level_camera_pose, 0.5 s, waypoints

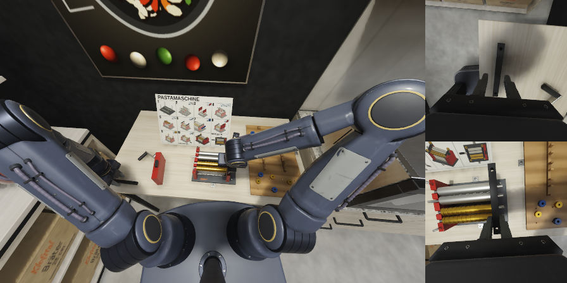R 80 596 284, 3 97 26, 100 0 -8, 15. L -471 700 251, 0 100 0, 10 0 100, 36. Base. Head -3 55. Camera 1595, 0 82 57, 100 0 0
R520649321503597526600500492015 L382675313500600500510500600036 B500500500 E500500

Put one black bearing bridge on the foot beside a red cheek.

R520650321502597526600500491000
